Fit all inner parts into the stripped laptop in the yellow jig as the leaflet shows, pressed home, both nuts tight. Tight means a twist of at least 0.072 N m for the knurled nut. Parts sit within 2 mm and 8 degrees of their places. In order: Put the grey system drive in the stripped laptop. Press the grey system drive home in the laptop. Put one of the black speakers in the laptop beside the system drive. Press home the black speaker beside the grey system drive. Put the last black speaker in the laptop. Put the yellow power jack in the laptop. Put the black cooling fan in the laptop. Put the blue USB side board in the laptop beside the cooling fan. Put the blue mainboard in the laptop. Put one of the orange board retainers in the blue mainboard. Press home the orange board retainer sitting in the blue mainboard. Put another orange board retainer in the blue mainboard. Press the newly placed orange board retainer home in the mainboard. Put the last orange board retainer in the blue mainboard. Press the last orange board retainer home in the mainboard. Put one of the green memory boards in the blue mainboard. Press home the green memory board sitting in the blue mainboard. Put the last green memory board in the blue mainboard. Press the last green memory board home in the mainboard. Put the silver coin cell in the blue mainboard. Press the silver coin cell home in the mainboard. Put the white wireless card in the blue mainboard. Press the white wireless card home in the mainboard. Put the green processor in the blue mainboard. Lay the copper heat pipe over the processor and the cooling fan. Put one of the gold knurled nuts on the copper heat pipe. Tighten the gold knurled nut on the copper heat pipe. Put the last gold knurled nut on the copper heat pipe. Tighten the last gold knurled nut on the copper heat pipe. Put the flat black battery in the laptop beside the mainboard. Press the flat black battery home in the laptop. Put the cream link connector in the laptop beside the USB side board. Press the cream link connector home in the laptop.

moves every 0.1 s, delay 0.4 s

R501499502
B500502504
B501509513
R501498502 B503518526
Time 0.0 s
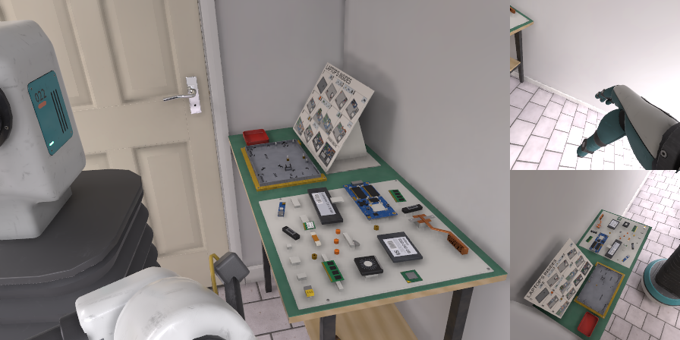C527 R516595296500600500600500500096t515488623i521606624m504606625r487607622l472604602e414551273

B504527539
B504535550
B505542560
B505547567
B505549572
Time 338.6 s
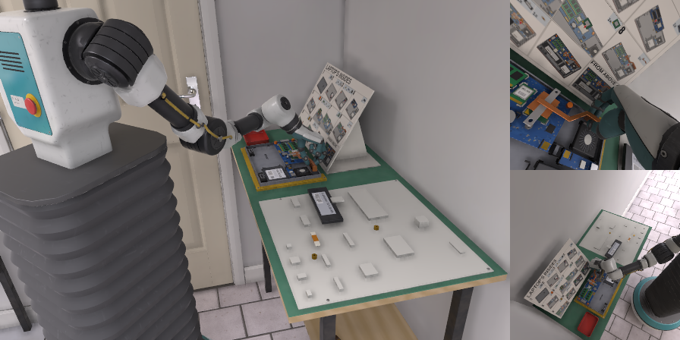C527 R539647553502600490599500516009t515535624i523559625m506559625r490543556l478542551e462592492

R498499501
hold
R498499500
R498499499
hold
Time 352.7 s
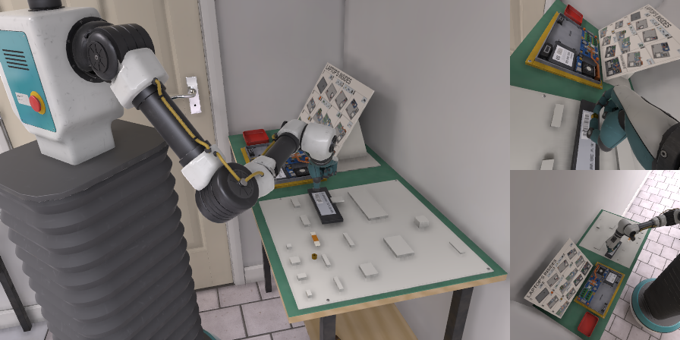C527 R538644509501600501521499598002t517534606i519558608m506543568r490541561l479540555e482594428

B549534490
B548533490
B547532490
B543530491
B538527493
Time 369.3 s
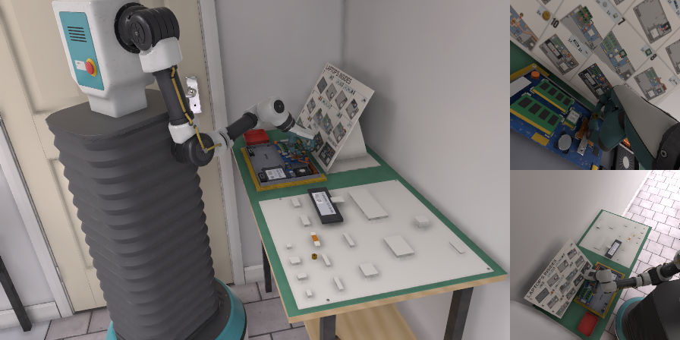C527 R535651576503600501586497552007t518532606i518563608m507543574r490540565l478539558e454611509

R499498501501454501500
R500497502500452501500
R500498502500452500500
R500498502501449500500
R499498501500447501500t500502500i500497500
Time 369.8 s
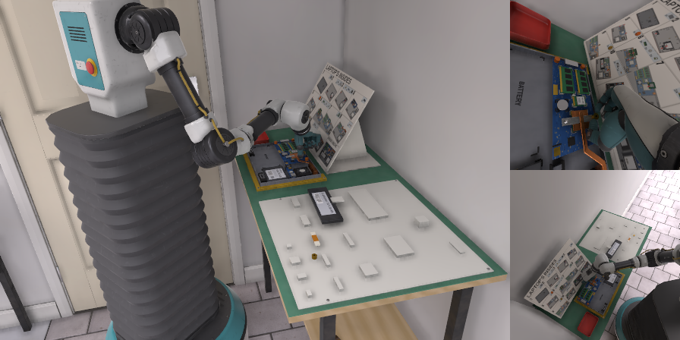C527 R535652576502600503526497597007t518531606i518563608m507543574r490541566l478539559e474602497

R498497502500445501500t500502499i500498499
R498497502500444501500t500501500i500498500
R497496502499458501500t500501499i500498499
R497496501499480501500t501504498i501495498m500500498r500500498l501500498
R498498499499509500500t501508496i502492496m500500497r500500497
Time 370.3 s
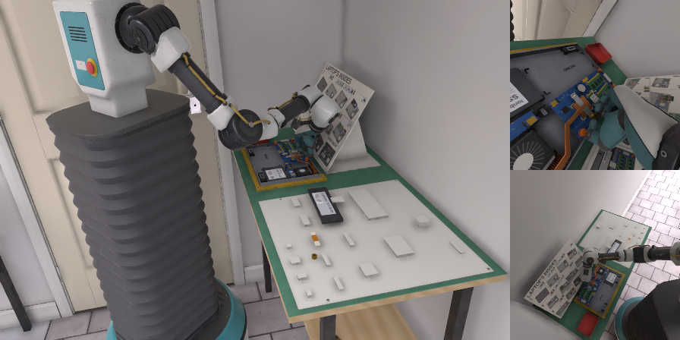C527 R535652576499600503438497579005t518532606i518562608m507543574r490541566l478539559e489595519

R499498498499536500500t501509496i502493496m500500497l501500497
R499498497500551500500i501493497m500500497r500500497
R498498498500555500500t501508497m500500497r500500497l500500498
R498498499500554500500m500500497l500500498
R497499499501551500500m500500497r500500497l500500498
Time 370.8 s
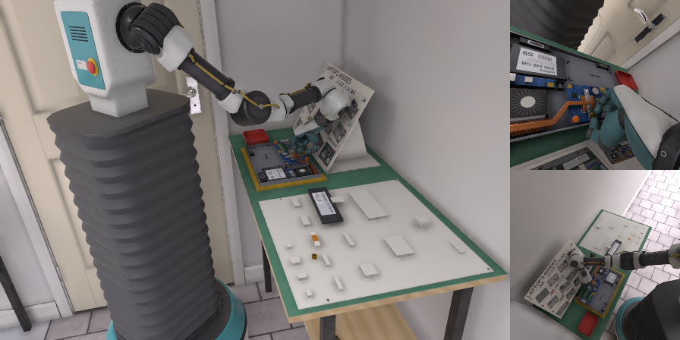C527 R535651577498600502416497554001t518535605i519558606m507543572r490541564l479539558e490593524

R497499500501549500500m500500497l500501498
R497499500501548500500t502506497i501493497m500500497r500501497l500501498
R497499501501547500500i501494497m500500497l500501498
R497499501501546500500i501495497r499501498l500501498
R497499501501547500500t503505497m500501498r499501498
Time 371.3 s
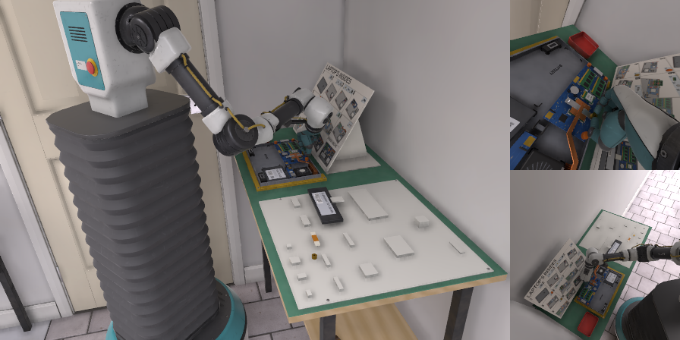C527 R536651576500600503496497600000t516536606i518558607m507543567r491540560l479540554e477600499

R497499502500548500500t503504498i501496498l500501499
R497499502500550500500m500501499r500501499
R497499502500552499500t502504498m500501499r500501499
R497499502499554499500
R498499503499557500500t502505498i501494497
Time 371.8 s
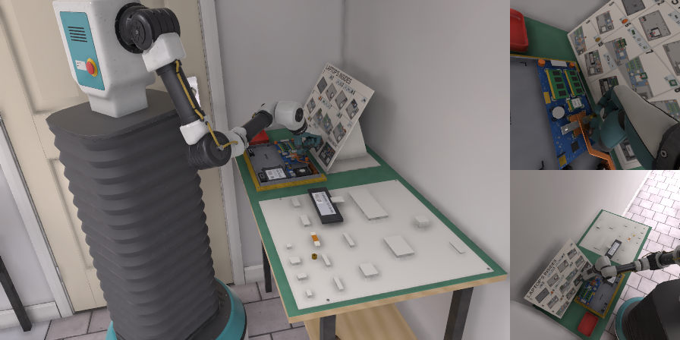C527 R535651575502600502578497562001t517535606i518558607m507544563r490542556l478541551e457609505

R498500503500558500500
R498499503500557500500t501504499i501495498
R499499503499540500500t500502499i500498499
Rt500499500i500501500
Rt501497500i500503500
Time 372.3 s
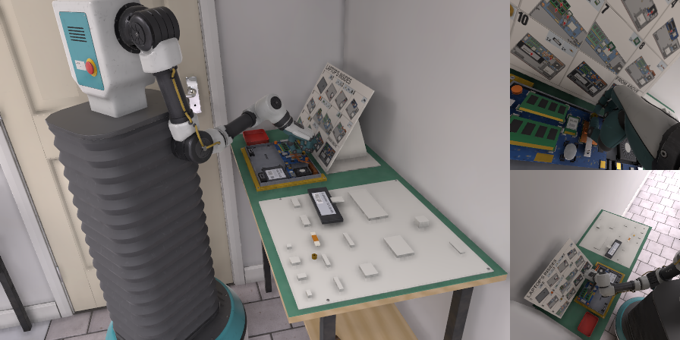C527 R535651575503600500597497478001t517536605i519558608m507545563r490543556l478542551e449611531

R499498502500501499500t501497500i500503500
R499498501
Rm500499503r500499502l500499501
Rt500499501i500501500m500499506r500498506l500500503
Rm500500507r500499504l500499504
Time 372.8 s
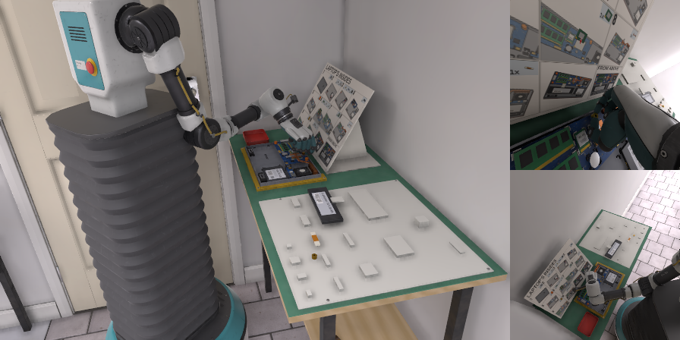C527 R534651576503600498578497437004t517534605i518560608m507545563r490543556l478542551e453608540

Rm500500506r500499503
Rm499500505r500499505l501498505
R499498500500498500500i499500500m499499504l501498503
R500499500500481500500r500500504l501499503
R500499500500459500500m500500502r500500502l500500502
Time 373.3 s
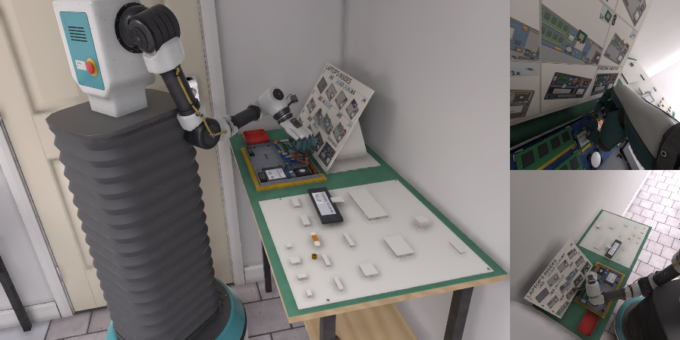C527 R534651576503600498577496437007t518532606i518562608m507544569r490541560l478541554e453608540

R499499499500445500500
R499498499500443500500r500500501
R500498500500444499500
R500498501501445499500
R500498501501448500500
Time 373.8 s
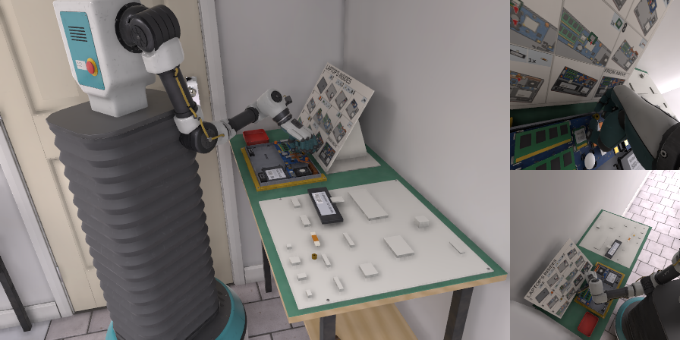C527 R535652576503600499596497471006t518532606i518563608m506543574r490540565l478539559e449611528

R500498502501452500500
R500497502501453500500
R499498501500453500500
R499498501500453500500
R499498502501454501500
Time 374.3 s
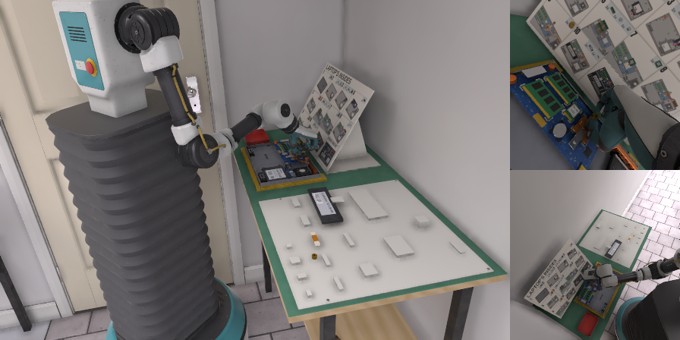C527 R535651576503600502576497564007t518532606i518563608m506544574r490540566l478539559e459609503

R500498502501453501500
R500498502500451501500
R499497502500448500500
R499497502500445500500t500503500i500498500
R498497502500445501500t500503499i500497499m500500499r500500499
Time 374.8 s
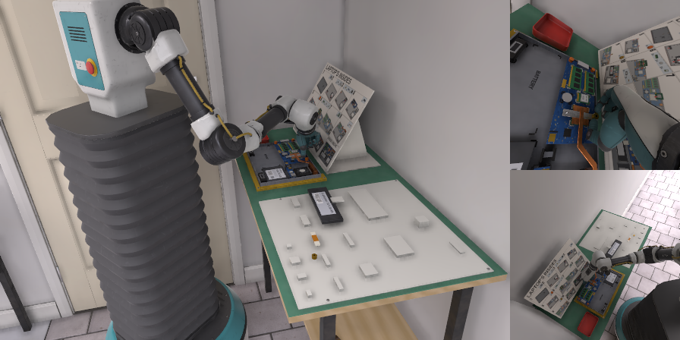C527 R535652576501600503501497600007t518532606i518563608m506544574r490540566l478539559e479599500

R497497502500448501500t500504500i501496500m500500501r500501500
R497496502500466501500t500502499i500497498m500500499r500500499
R497497501499491501500t500505498i501494497m500500497r500500497l501500497
R498498499499520500500t501508496i502493496
R499498498500543500500i501494497m500500497r500500497
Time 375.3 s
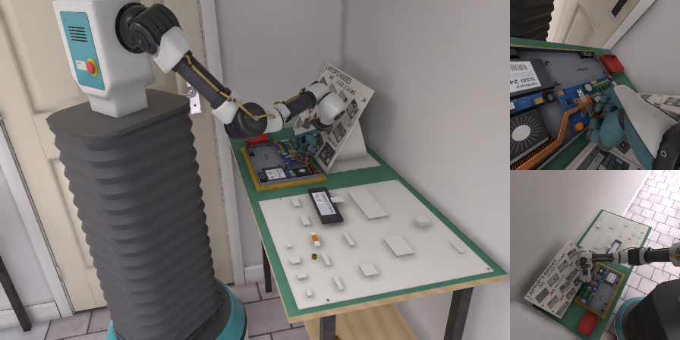C527 R535652577498600503419497559003t518534606i518561608m506544574r490540566l478539559e491592528

R499498497500553500500t501508496i501494498m500500497r500500497l501501498
R498499498500554500500t501508496m500500497l501501498
R497499499501553500500i501493497m500500497r500500497l500500498
R497499500501551500500t502508496i501492497m500500497r500500497l500500498
R497499500501549500500
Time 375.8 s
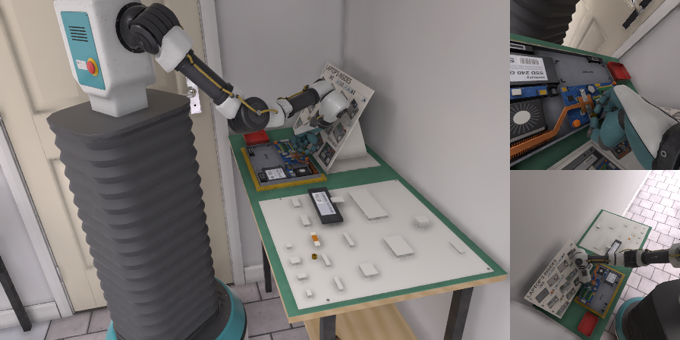C527 R536651577498600503433497575000t517536606i519559607m506544570r490540562l479539557e487596515

R497499501501547500500m500500497r500501497l500501498
R497499501501547500500t502508496i501493497l500501498
R497499501500546500500t502507496i501494497m500501498
R497499502500547500500t502506497i501495498m500501498r499501499l500501499
R497500502500548500500t502505498i501496498l500501499
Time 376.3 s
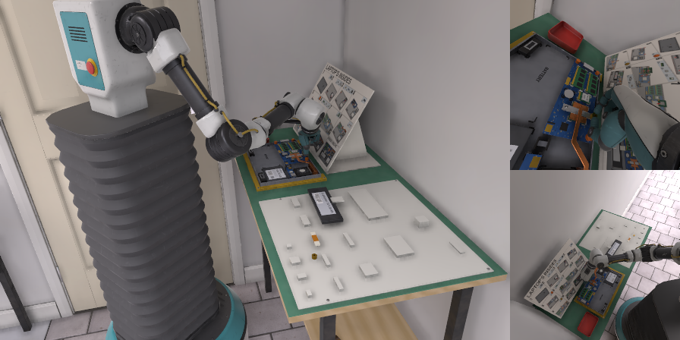C527 R536651576501600503521497598000t517536606i518558607m506544566r490540559l479540553e471602497

R498500502500550500500t502504498i501497498r500502499
R498500502499553500500
R498500503499556500500m500500501r500501500
R498499503499557500500i500496498
R499499503499558500500t502506497i500495498
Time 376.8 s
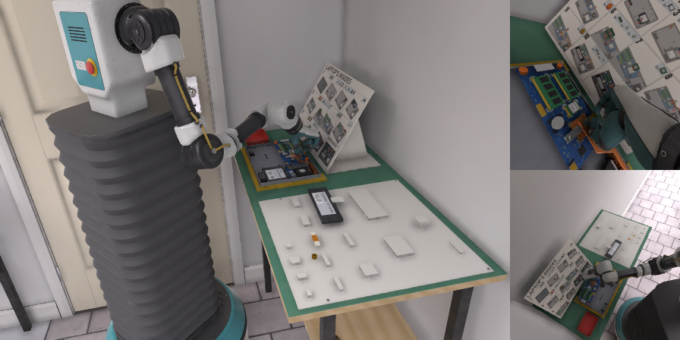C527 R535651575502600503592497540001t517536606i519558608m506545563r490542556l478542551e452611511

R499499503499552499500t501504498i500496498
R499498503498530499500t500501500i500499500m500500499
Rt500498500i500502500
Rt500496501i500503500
hold
